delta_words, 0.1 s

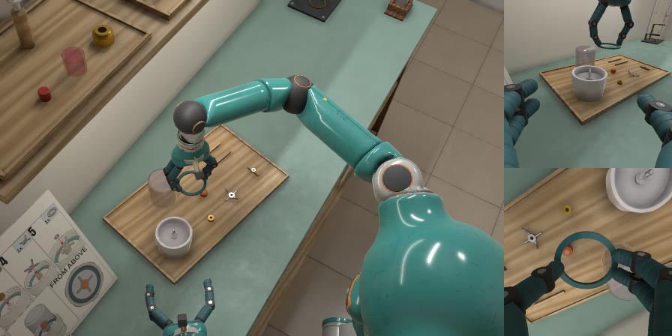R -46 1191 788, 1 100 -1, -92 0 -38, 52, tips 0 -35 145, 12 34 146, -12 34 146. L -55 1205 507, -18 17 97, 98 -1 18, 108, tips 0 63 145, 12 -62 147, -12 -62 147. Base. Camera 1321, 7 82 57, 100 -9 0

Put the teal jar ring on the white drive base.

R left 18 near 53 ccw 1 close 15t500508499i500494499m500494499 L right 0t500499500i500499500m500499500 B500500500
